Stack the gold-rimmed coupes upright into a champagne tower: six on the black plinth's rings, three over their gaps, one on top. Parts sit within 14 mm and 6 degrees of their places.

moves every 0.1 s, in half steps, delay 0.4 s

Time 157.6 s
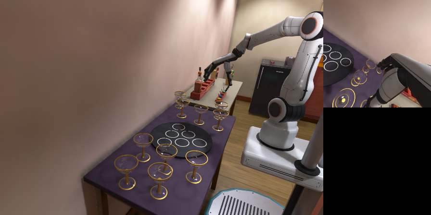C524 R601585558500600501413500549136t521485675i530648677m506649678r482650673l460647646e653496448

hold
B496496500
B488486500
B477474500
B471466500
B469465500
B474471501
B484482501
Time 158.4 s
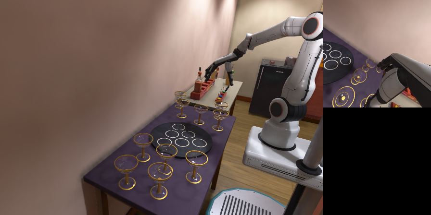C524 R605585560501600501413500549136t521485675i530648677m506649678r482650673l460647646e656496449

hold
hold
R494500498
hold
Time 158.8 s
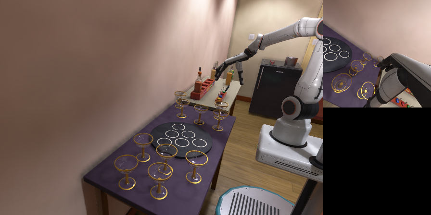C524 R624585567500600500413499549136t521484675i530648677m506649678r482650673l460647646e676496456

hold
hold
hold
hold
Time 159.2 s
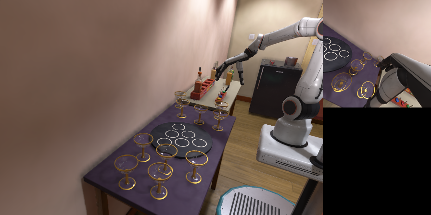C524 R623585566500600501413500549136t521484675i530648677m506649678r482650673l460647646e676496456

Rr500499500
Ri502500500m501500500r500474501l501492504
Ri503500500m502500500r501432485l504456509
Ri503500500m503500500r503412443l509416484
Rr503439428l509419444
Rr502477441l506457435
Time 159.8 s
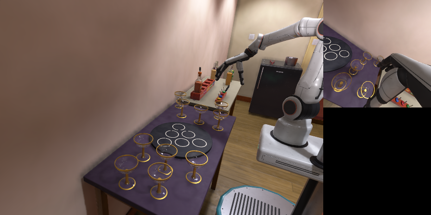C524 R623585566500600501413500549136t521485675i530648677m506649678r482649673l460647646e676496456

Rr501498474l501493459
Rl500502484
Rt500502501i500495501m500498500r500500496l501500493
R498500493500496500500t500505501i500493501m500495500
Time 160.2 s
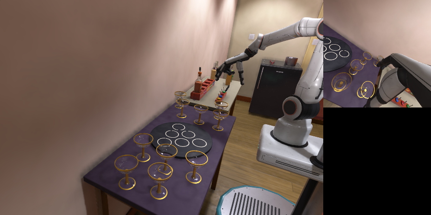C524 R623585566500600501413500549136t521484675i533648677m509649678r485557603l470553602e676496456

R493500486500490500500
R487500476500484500500t500506501m500495500
R483502467500478500500t500504501i500499500m500499500
R480504459500474500500t500514503i500494501m500494500r500501497l500501497
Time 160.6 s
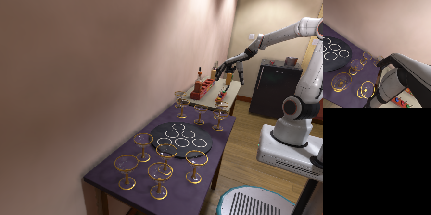C524 R623585566500600501413500549136t521485675i533645678m509648678r486557594l470555585e676496456

R477506454499470502500t500501500i501500500m500498500r500500501l500501500
R476510451497466500500t500506502i500496501m500495501r500500499l501500499
R478514452497466500500t500492498i500504499m500501500r500500502l501500502
R477518454497466500500t500497500i500501500m500499500
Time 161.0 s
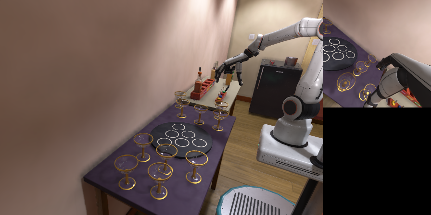C524 R619586559500600501406500534127t521493677i533640678m509643678r486557593l470555584e676496455

R477520454499468502500t500505501i500497501m500495500r500501497l500500498
R480520462499472502500t500498499i500501500m500502500r500500501l500500501
R485518469497476500500r500500501l500500501
R490514478497482500500
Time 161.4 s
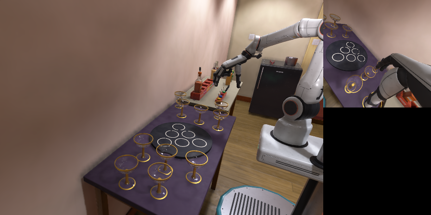C524 R615588550500600501401500512123t522495678i533639678m509640678r486557593l470556584e676496455

R493508486499490502500
R497504492499496502500
hold
hold
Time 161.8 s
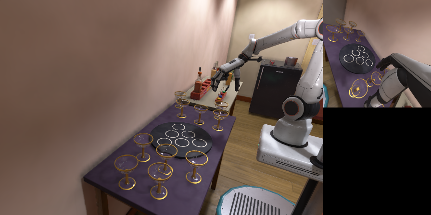C524 R610592542500600501400500490128t521492677i533641678m509641678r486557594l469556585e676496458

hold
R502502501
R502510501e499512502
R501524498e499528502
R501540498e499538502
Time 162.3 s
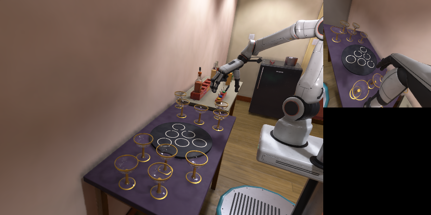C524 R610593541500600500401500488129t521491677i533641678m509642678r486557594l469556585e676496458

R500550500e499540504
R500550500e499542504
R500542500e499542502
R500536500e500542500
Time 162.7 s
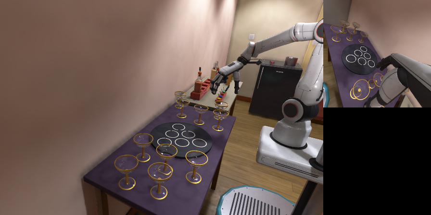C524 R610597541500600500401500489129t521491677i533641678m509642678r486557594l469556585e676498458

R500540500e500540500
R501538498e500540500
R501536498e500540500
R500536500e500540500
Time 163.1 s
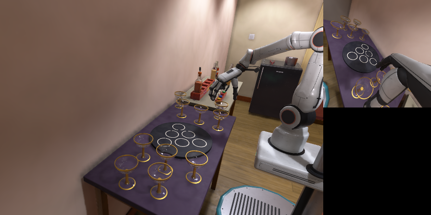C524 R610607541500600500401500489129t521491677i533641678m509642678r486557594l469556585e675507459

R500540500e499540502
R500538500e499540502
R501534498e500540500
R501524498e501540496
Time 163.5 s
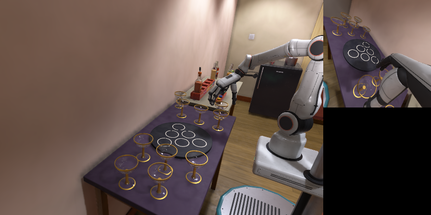C524 R610616541500600500401500489129t521491677i533641678m509642678r486557594l469556585e675516459

hold
hold
hold
hold
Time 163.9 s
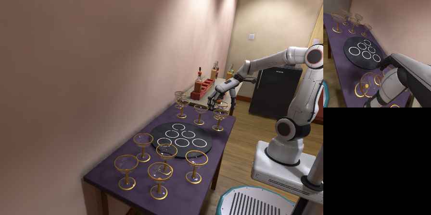C524 R610624541500600500401500489129t521491677i533641678m509642678r486557594l469556585e675524459

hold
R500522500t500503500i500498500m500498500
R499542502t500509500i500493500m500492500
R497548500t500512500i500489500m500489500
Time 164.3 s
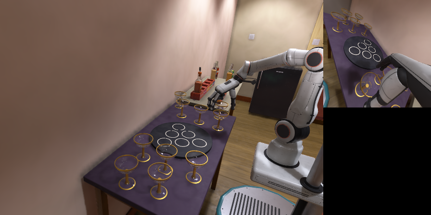C524 R610624541500600500401500489129t521491677i533641678m509642678r486557594l469556585e676527458

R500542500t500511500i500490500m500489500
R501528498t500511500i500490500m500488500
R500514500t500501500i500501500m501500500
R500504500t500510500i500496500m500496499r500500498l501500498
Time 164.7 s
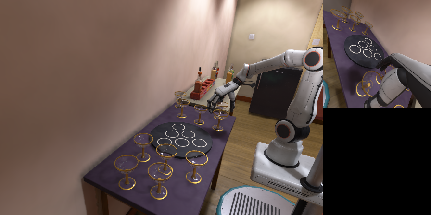C524 R610630541500600500401500489118t522497677i533636678m509637678r486557594l469556585e675527460

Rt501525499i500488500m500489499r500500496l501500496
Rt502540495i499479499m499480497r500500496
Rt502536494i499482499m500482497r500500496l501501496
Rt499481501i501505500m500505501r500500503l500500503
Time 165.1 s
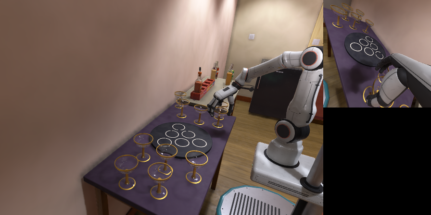C524 R609636541500600500401500489099t522507677i533628678m509628678r486557594l470556585e674527463

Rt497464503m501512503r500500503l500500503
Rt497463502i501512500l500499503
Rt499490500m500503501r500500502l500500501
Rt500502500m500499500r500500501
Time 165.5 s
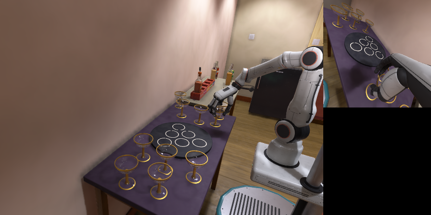C524 R610636541500600500401500489047t523542674i533609678m509610676r486557590l470556581e674527463

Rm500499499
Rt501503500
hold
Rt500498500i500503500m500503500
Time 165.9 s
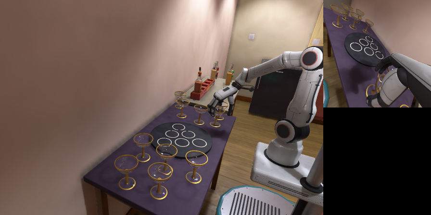C524 R610636541500600500401500489091t521509677i534621678m509621679r486557594l469556584e674527463

R501492498t500492500i500509500m500509500
R501482498t500486500i500514500m500514500
R500470500500504500500t500483500i500514500m500517500
R500466500498512499500t500487500i500512500
R500468500498522499500
R500472500500532500500
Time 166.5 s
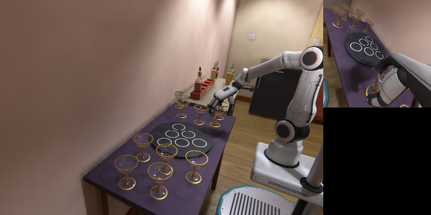C524 R610635541500600500401500489098t521507677i534627678m509627678r486557594l469556584e674527462

R500474500500536500500
R500474503500536500500
R500476506502536501500
R499478507503538500500
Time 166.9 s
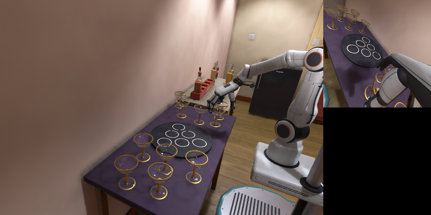C524 R610628541500600500400500501128t521491677i534641678m509641678r486557594l469556584e677527455

R498480511501538498500
R499482517500536500500
R499488520500536500500
R497492521501536498500
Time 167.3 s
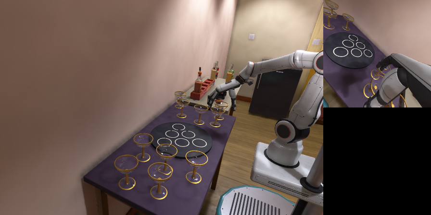C524 R610623542500600499404500529129t521491677i534642678m509641678r486557594l469556584e681529446

R497496521501538498500
R498500524503538500500
R499504523503536500500
R497510521501536498500
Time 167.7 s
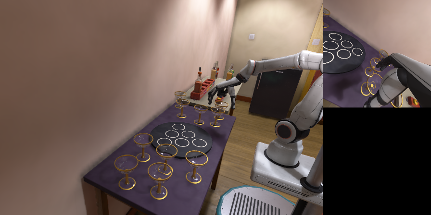C524 R609619546500600499416501554129t521491677i534642678m509641678r486557594l469556584e684529443

R499514517501536498500
R498518514501536498500
R501520508501532498500
R500518503501526498500
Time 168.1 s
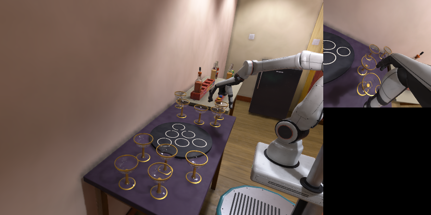C524 R609620551500600499435500576129t521491677i534642678m509641678r486557594l469556584e685529444

R502512501503518500500
R500508500501512498500
R500504500500506500500
hold
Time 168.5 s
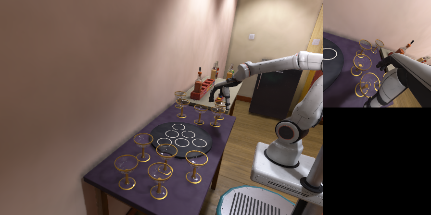C524 R608623554500600499456501590129t521491677i534642678m509641678r486557594l469556584e685529446

hold
hold
R501520498t500505500i500494500m500494500
R501538498t500511500i500489500m500489500
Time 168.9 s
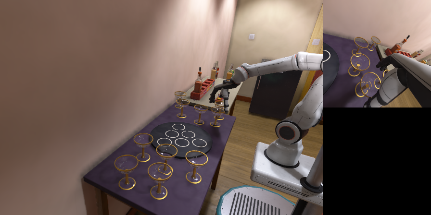C524 R608625554500600500463500593129t521491677i534642678m509641678r486557594l469556584e686529447

R501546498t500511500i500488500m500488500
R500538500t500510500i500489500m500488500
R501528498t500511500i500489500m500490500
R500512500i500495500m500495500
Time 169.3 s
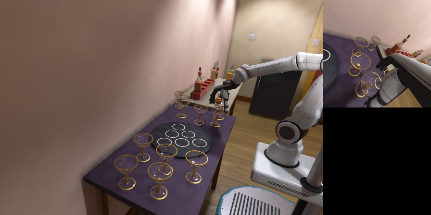C524 R608629554500600500463500593117t521497677i534635678m509635678r486557594l469556584e685529448

R501504498t500503500i500496500m500496500
Rt500504500i500497500m500497500
Rt501520500i499488500m500489499r500500497l501500497
Rt502536496i499482499m499483497r500500496l501501496
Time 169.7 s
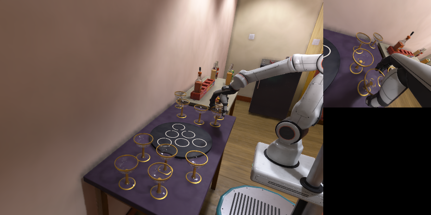C524 R608635554500600500463500593092t521509677i534622678m509622678r486557594l469556584e683528450

Rt502537496i499482499m499483497r500500496
Rt502533496i499482499m500483497r500500496l501501496
Rt501525498i499485499m500486498r500500496
Rt501518499i499488500m500489499r500501496l501501497
Rt500514499i499491500m500492499r500501496l500501497
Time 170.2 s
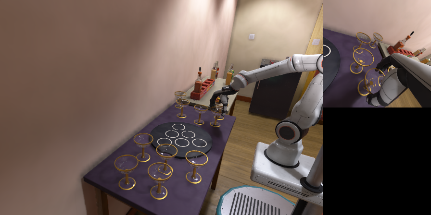C524 R608635553500600500463500593087t521512677i534621678m509620678r486557590l470556581e683528450

Rt500511500i499493500m500494500r500501496l500501497
Rt500509500i499494500m500495500r500501496l500501497
Rt500508500i500495500m500496500r499501496l500501497
R500498500t500510500r499501497
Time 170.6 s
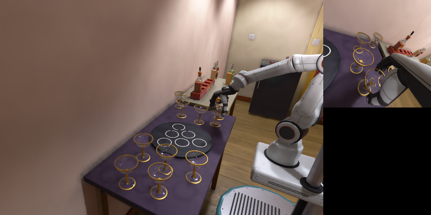C524 R608635553500600500463500593087t522511677i534620678m509620678r486558586l470557577e683528450

R500490500t500515500i499492500m500493499r499502498
R500478500t500516500
R500458500500498500500i499491500m500492499r500502499
R500438500500496500500
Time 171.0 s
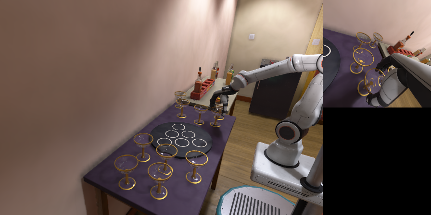C524 R608635553500600500463500593089t521510677i534620678m509620678r486559581l469559573e683528450

R500414503500492500500
R500402500498490499500
R498394499498488499500
R494398495500488500500
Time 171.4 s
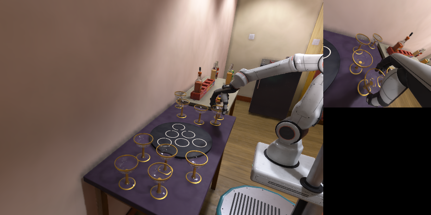C524 R608629553500600500462500592088t521510677i534620678m509619678r486560580l469559573e685529447

R470418477500488500500
R446442456498488499500
R427466443498488499500t501517499
R423486439499488502500
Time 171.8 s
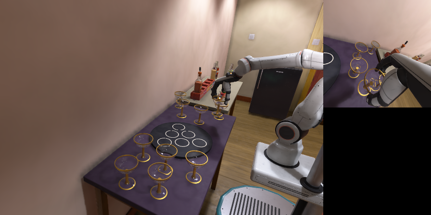C524 R608611553500600500456500590088t521510677i534620678m509619678r486561580l469559573e688530444

R418500435499488502500
R420508437499488502500
R421518438499488502500
R426530439499488502500
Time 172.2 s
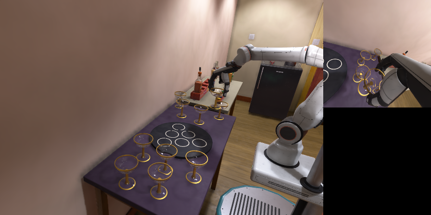C524 R598598545501600500448500586088t521510677i534620678m509619678r486561580l469559573e691530445

R430548443499486502500
R436560448497486503500
R439568451497488503500
R442568453497488503500
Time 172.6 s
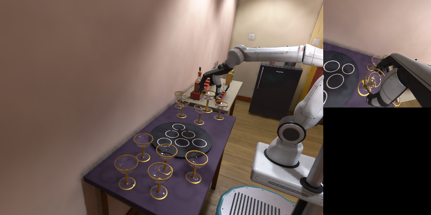C524 R581599532501600501441500581088t521510677i534620678m509619678r486561580l469559573e690529451

R448562456499490502500
R456552462499492502500
R465538473499492502500
R477526483
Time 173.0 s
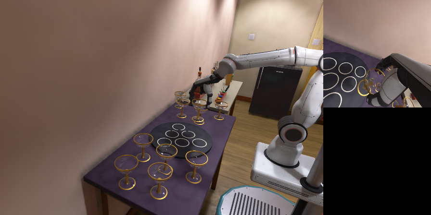C524 R564613519501600500433500574088t521510677i534620678m509619678r486561580l469559573e682527458

R489512491499498504500
hold
Rt502516500
hold
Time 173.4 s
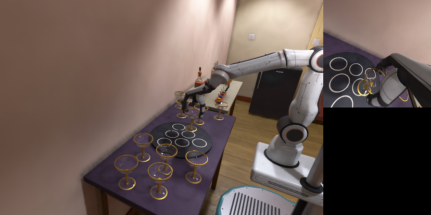C524 R555623512502600500428501570088t521510677i534620678m509619678r486561580l469559573e675527461

hold
hold
hold
hold
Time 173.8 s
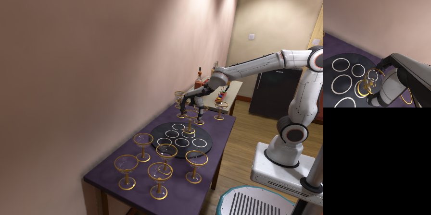C524 R554624511500600500428500569088t521510677i534620678m509619678r486561580l469559573e675527461

hold
hold
R503496500
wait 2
R502498501
R502500501
R502508501t500517499
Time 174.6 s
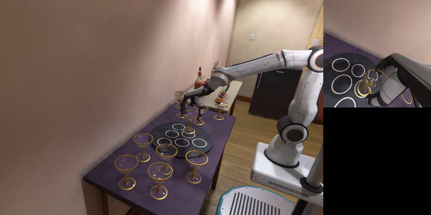C524 R555624511500600500428500569088t522510677i534620678m509619678r486561580l469559573e675527461

R500518500
R500524500
R501524498
R501516498
R503510500
R502504501
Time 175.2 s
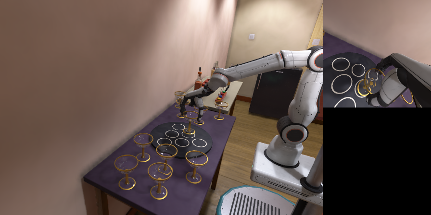C524 R554627511500600500428500569088t522510677i534620678m509619678r486561580l469559573e674527462

R502502501
hold
hold
R502500501t500508500i499496500m500496499
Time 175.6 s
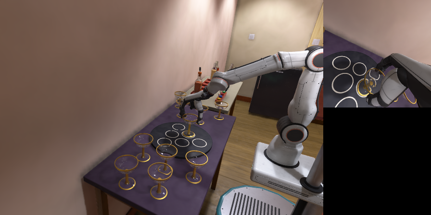C524 R554631511500600500428500569088t522510677i534620678m509619678r486561580l469559573e673527462

R502502501t500499500i500499500m500499500
Ri500501500m500501500
R501500498t500499500i500502500m500502500
R501498498t500499500i500503500m500503500
R502496501t500498500i500503500m500503500
R502490501t500493500i500508500m500510500r500499502l500499502
R503482505t500488500i500513500m500514500r500497509l501497508
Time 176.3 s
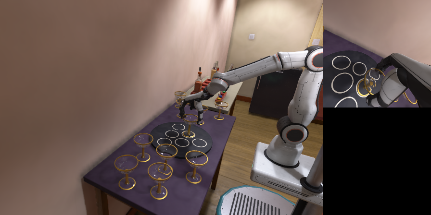C524 R554631511500600500428500569091t521508677i534621678m509620678r486561580l469559573e673527462

R508470515500498500500t500488500i500514500m500515500r500499507l500499506
R517464530500494500500m500509500r500499504l500499503
R528466547500486500500r500500503l501498504
R535474564500480500500
